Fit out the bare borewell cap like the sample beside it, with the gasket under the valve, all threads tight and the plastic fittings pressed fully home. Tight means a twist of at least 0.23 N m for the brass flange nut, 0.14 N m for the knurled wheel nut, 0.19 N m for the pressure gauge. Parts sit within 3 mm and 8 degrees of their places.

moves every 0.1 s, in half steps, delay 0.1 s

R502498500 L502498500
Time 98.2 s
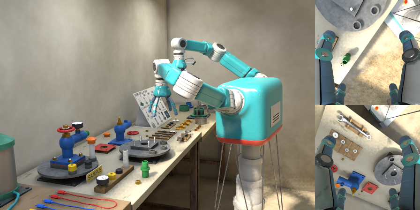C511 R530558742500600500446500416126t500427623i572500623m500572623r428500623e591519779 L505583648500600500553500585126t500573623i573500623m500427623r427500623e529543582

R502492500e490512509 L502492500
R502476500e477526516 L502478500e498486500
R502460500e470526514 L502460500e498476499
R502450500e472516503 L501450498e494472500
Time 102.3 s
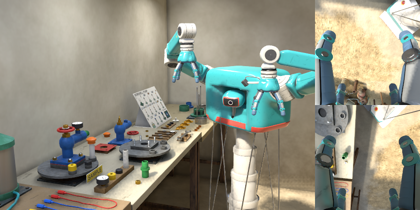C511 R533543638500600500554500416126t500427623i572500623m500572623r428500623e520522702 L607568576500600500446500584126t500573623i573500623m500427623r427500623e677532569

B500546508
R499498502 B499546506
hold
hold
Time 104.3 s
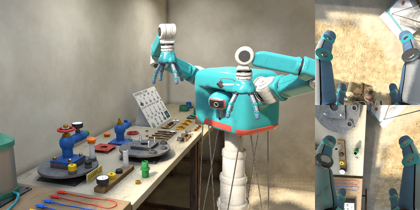C511 R507544635500600500544500410126t500427623i572500623m500572623r428500623e502522700 L574568565501600500455500589126t500573623i573500623m500427623r427500623e643533550

L507496502 B520490489
R509496502 L511494503
hold
hold
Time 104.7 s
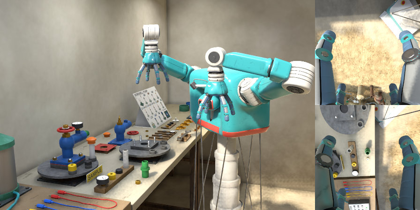C511 R495544638500600500537500407126t500427623i572500623m500572623r428500623e495522703 L556568562501600500462500593126t500573623i573500623m500427623r427500623e623532542

hold
R492500502
hold
hold
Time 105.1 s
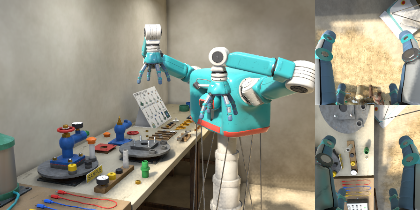C511 R495544637500600500538500407126t500427623i572500623m500572623r428500623e494522702 L557569562501600500462500592126t500573623i573500623m500427623r427500623e624532543

hold
hold
hold
hold
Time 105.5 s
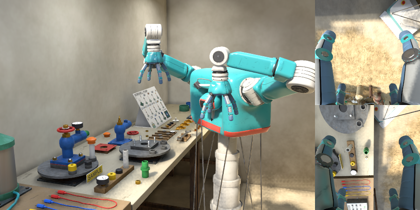C511 R496543637500600500538500407126t500427623i572500623m500572623r428500623e494522702 L557568562501600500462500592126t500573623i573500623m500427623r427500623e624532543

B500500500
hold
R497498497498500500500
R496500493495502503500
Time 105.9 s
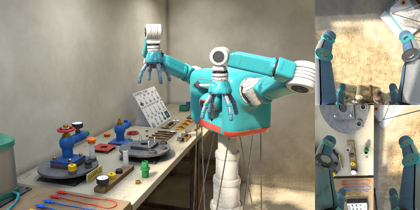C511 R496543637500600500538500407126t500427623i572500623m500572623r428500623e494522702 L557568562501600500462500592126t500573623i573500623m500427623r427500623e624532543

R493500487491504506500
R488500484488504509500e496496509
R483500480484504510500e495494512
R479498474482504511500e497494511
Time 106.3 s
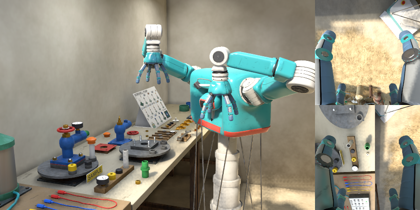C511 R494544634496600494536496407126t500427623i572500623m500572623r428500623e494522703 L557568562501600500462500592126t500573623i573500623m500427623r427500623e624532543

R474498469479506514500e496494509
R469496467475506517500e493494514
R466494463474504519500e494494516
R464490462470502520500e494492516
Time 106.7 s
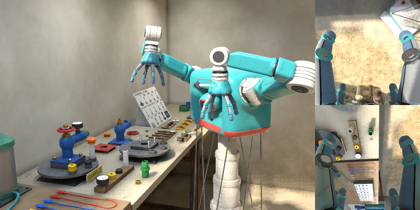C511 R486544626484596477533483407126t500427623i572500623m500572623r428500623e493520706 L557568562501600500462500592126t500573623i573500623m500427623r427500623e624532543

R459486459468500522500e493492520
R457480459467500523500e493492520
R459476459465496525500e491494523
R459472461464492528500e490492527
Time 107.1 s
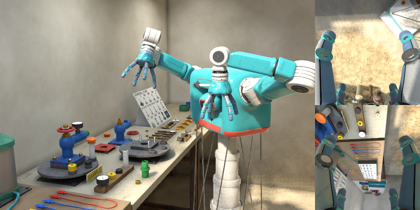C511 R477541617469584455537467413126t500427623i572500623m500572623r428500623e491518710 L557568562501600500462500592126t500573623i573500623m500427623r427500623e624532543

R462468462462490528500e491490529
R466464465462486528500e492488527
R474462469464482530500e492490527
R483462473466478529500e491494529
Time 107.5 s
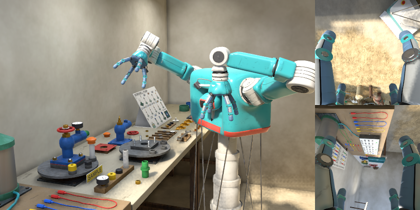C511 R469535609459564434550456426126t500427623i572500623m500572623r428500623e490516714 L557568562501600500462500592126t500573623i573500623m500427623r427500623e624532543

R488462478466474529500e491492531
R492464485468472529500e492492533
R498466492468470529500e492492535
R500472500472468528500e492496535
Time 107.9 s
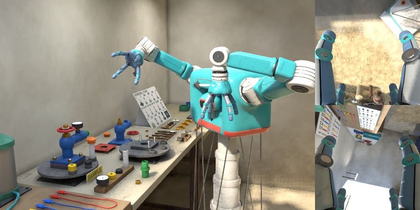C511 R466526604462536415572454448126t500427623i572500623m500572623r428500623e488514721 L557568562501600500462500592126t500573623i573500623m500427623r427500623e624532543

R499476511474466529500e493498537
R493486522478464528500e491502537
R488500534486464526500
R480516544496466524500e487510538
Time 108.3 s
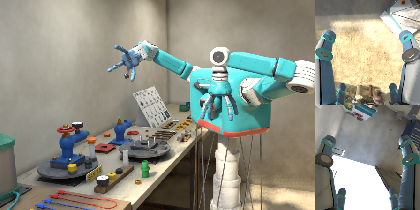C511 R466522605480512403590464477126t500427623i572500623m500572623r428500623e487514729 L557568562501600500462500592126t500573623i573500623m500427623r427500623e624533543

R473534550505468521500e488512534
R469552557515472519500e489512532
R464568563523476517500e491512529
R460578570533480515500e493512529
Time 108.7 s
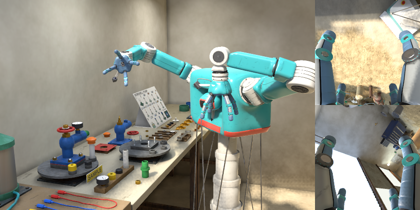C511 R460529616501514401598479498126t500427623i572500623m500572623r428500623e484516736 L557568562501600500462500592126t500573623i573500623m500427623r427500623e624532543

R456590579540486511500e492514527
R450596589545490507500e495512528
R449598599549494504500e494512526
R449598608552498503500e496510526
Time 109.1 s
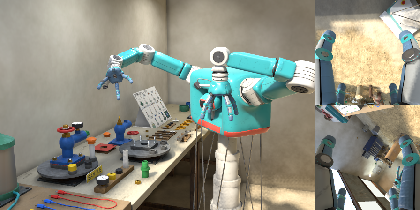C511 R451549633510541409599486505126t500427623i572500623m500572623r428500623e482519742 L557568562501600500462500592126t500573623i573500623m500427623r427500623e624532543

R449596616554504501500e496510524
R448588620554508501500e497508521
R449580626554510501500e497510519
R454570627553512499500e498508517
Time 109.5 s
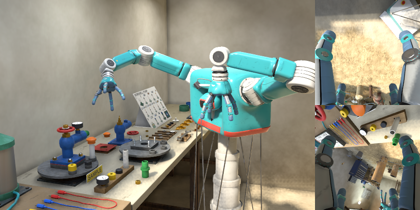C511 R439571658508573432599486497126t500427623i572500623m500572623r428500623e482521748 L557568562501600500462500592126t500573623i573500623m500427623r427500623e624532543

R457560626551516498500e498508517
R464548618547518498500e498508515
R469540613543516499500e500508515
R473530606539516500500e499506513
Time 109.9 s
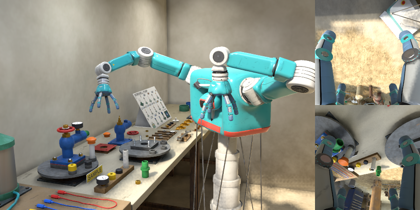C511 R429586686504593463598489481126t500427623i572500623m500572623r428500623e481523752 L557568562501600500462500592126t500573623i573500623m500427623r427500623e624532543

R479522596535516501500e500506515
R484514582531514500500e500504510
R488510569525512500500e500504506
R491506554521510501500e499504504
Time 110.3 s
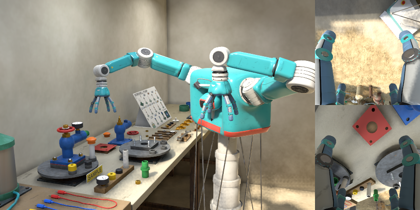C511 R424592707501599488595495468126t500427623i572500623m500572623r428500623e481524755 L557568562501600500462500592126t500573623i573500623m500427623r427500623e624532543

R493502539515508500500
R498500523508504500500
R501500512504502501500
R501498504
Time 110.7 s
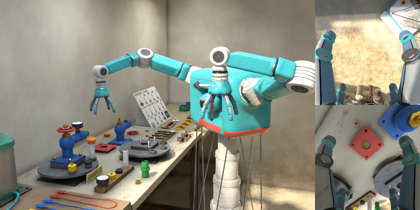C511 R422593717500600499593499462126t500427623i572500623m500572623r428500623e481525756 L557568562501600500462500592126t500573623i573500623m500427623r427500623e624532543

hold
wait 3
R502496500
R502494501
hold
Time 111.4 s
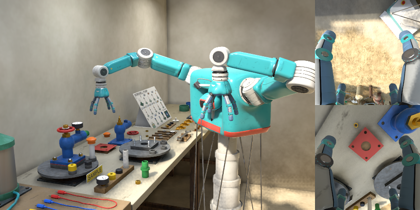C511 R422593717500600500592500462126t500427623i572500623m500572623r428500623e481525756 L557568562501600500462500592126t500573623i573500623m500427623r427500623e624532543

R502496501
hold
R502496500
R502502500t500501501i498500501m500498501r502500501
R502528500t500501500i499500500m500499500r501500500
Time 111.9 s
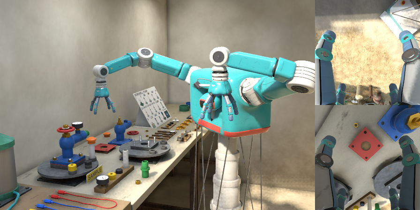C511 R422593717500600500592500462126t500427623i572500623m500572623r428500623e481524756 L557568562501600500462500592126t500573623i573500623m500427623r427500623e624532543

R502560500
R500592502
R500612502
R502620501
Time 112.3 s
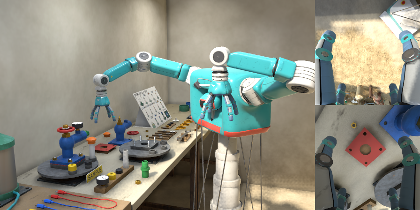C511 R422608717500600500593500462126t500428623i571500623m500571623r429500623e479530756 L557568562501600500462500592126t500573623i573500623m500427623r427500623e624532543

R502614500
R502590500
R502562500
R502530500500500500500
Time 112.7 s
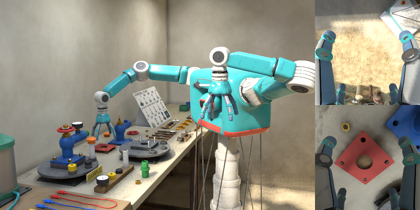C511 R422632717500600500593500462126t500428623i571500623m500571623r429500623e476545753 L557568562501600500462500592126t500573623i573500623m500427623r427500623e624532543

hold
hold
R502494500
R499488488500498500500
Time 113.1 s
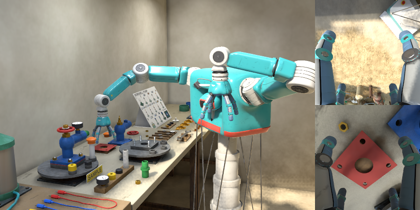C511 R422633717500600500592500462126t500428623i571500623m500571623r429500623e476546752 L557568562501600500462500592126t500573623i573500623m500427623r427500623e624532543

R500484477500496500500
R500494477
R500504484
R500506492
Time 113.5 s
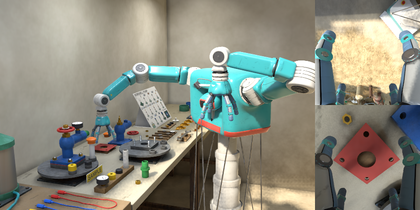C511 R422632713500600500593500464126t500428623i571500623m500571623r429500623e475546750 L557568562501600500462500592126t500573623i573500623m500427623r427500623e624532543

R501502498
hold
hold
hold
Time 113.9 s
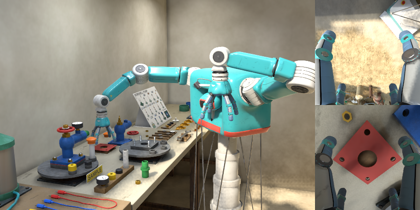C511 R422633712500600500593500464126t500428623i571500623m500571623r429500623e475547749 L557568562501600500462500592126t500573623i573500623m500427623r427500623e624532543

hold
R500516502
R500534502
R502542501
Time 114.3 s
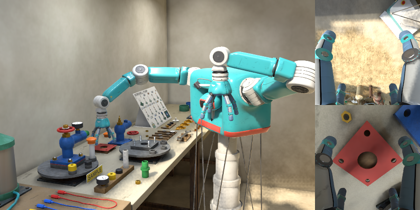C511 R422636712500600500593500464126t500428623i571500623m500571623r429500623e475548748 L557568562501600500462500592126t500573623i573500623m500427623r427500623e624532543

R502538500498498500500
R502528500
R502518500500500500500
R500506500
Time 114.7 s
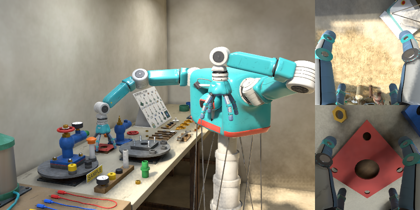C511 R422643712500600499593500464126t500428623i571500623m500571623r429500623e475554747 L557568562501600500462500592126t500573623i573500623m500427623r427500623e624532543

hold
hold
R502498501
Rt500504500i496500500m500496500r504500500
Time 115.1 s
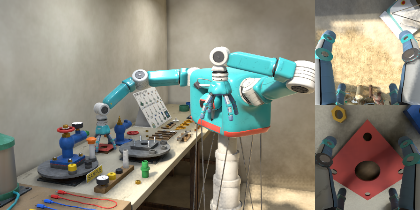C511 R422644712500600500593500464126t500428623i571500623m500571623r429500623e475555746 L557568562501600500462500592126t500573623i573500623m500427623r427500623e624532543

Rt500512500i488500500m500488500r512500500
hold
Rt500510499i490500499m500490499r510500499
Rt500499501i499500501m500499501r501500501
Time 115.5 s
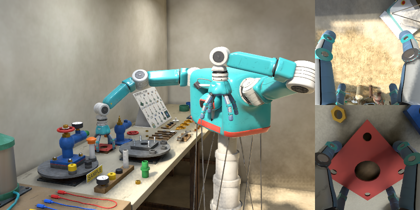C511 R422644712500600500593500464110t500438623i562500623m500562623r438500623e475555746 L557568562501600500462500592126t500573623i573500623m500427623r427500623e624532543

Rt500504502i488500502m500488502r512500502
Rt500513503i477500503m500477503r523500503
Rt500517502i472500501m500473501r528500501
hold
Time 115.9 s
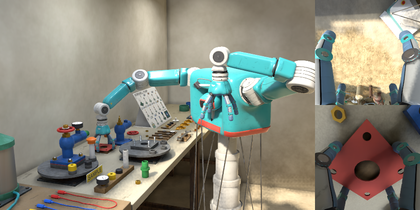C511 R422644712500600500593500464107t500439624i560500624m500559624r440500624e475555746 L557568562501600500462500592126t500573623i573500623m500427623r427500623e624532543

R502490501
R502484501
R500474500
R500470500
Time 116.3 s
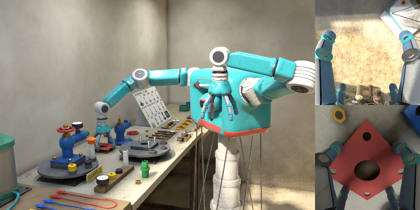C511 R422642712500600500593500464107t500439625i560500624m500559624r440500624e475554747 L557568562501600500462500592126t500573623i573500623m500427623r427500623e624532543

R500478500
hold
hold
R502466500
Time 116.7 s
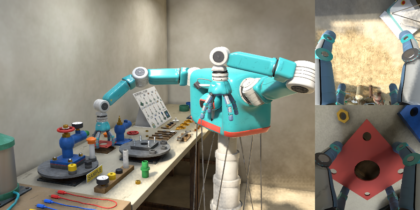C511 R422639712500600500593500464107t500439625i560500624m500559624r440500624e475552748 L557568562501600500462500592126t500573623i573500623m500427623r427500623e624532543

R504436499e504452509
R519424493
R539430484
R570440466
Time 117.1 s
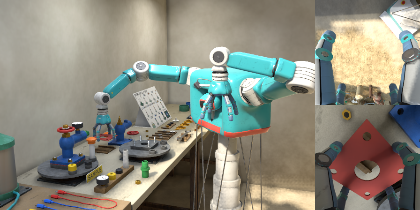C511 R425627711500600500593500464107t500439625i560500624m500559624r440500624e476543750 L557568562501600500462500592126t500573623i573500623m500427623r427500623e624533543

R597456453i473499500r527499500
R614468447i473499500r527499500
R618474446500502498500i473499500r527499500
R620478445i473498500r527498500
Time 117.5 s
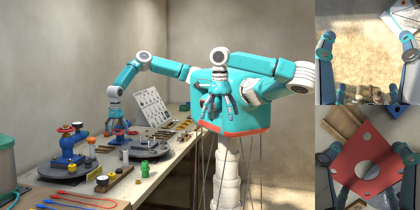C511 R445619701500600500593500464107t500439625i560500624m500559624r440500624e479529753 L557568562501600500462500592126t500573623i573500623m500427623r427500623e624533543

R620482445i473498500r527498500
R618488446i473498500r527498500
R611496449i473498500r527498500e514464447
R585510462i473498500r527498500
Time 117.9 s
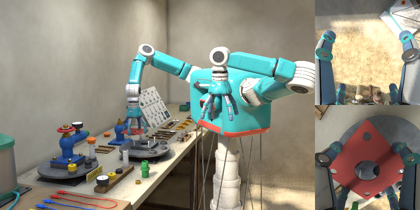C511 R470616689500600499593500463107t500439625i560500624m500559624r440500624e482519747 L557568562501600500462500592126t500573623i573500623m500427623r427500623e624533543

R556522476i473498500r527498500
R528518489i473498500r527498500
Ri473498500r527498500
Ri473498500r527498500
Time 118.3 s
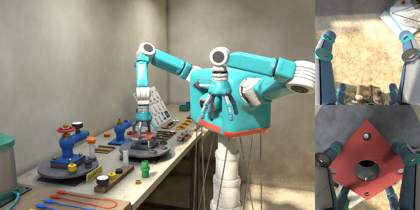C511 R481620685501600500593499463107t500439625i560500624m500559624r440500624e484517738 L557568562501600500462500592126t500573623i573500623m500427623r427500623e624533543

Ri473498500r527498500
Ri473498500r527498500
Ri473497500r527497500
Ri473497500r527497500
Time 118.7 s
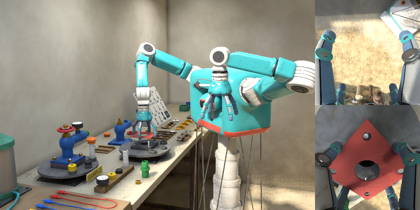C511 R481620685501600499593499463107t500439625i560500624m500559624r440500624e484517738 L557568562501600500462500592126t500573623i573500623m500427623r427500623e624533543

R498498500i473497500r527497500
Ri473497500r527497500
Ri473497500r527497500
Ri473497500r527497500
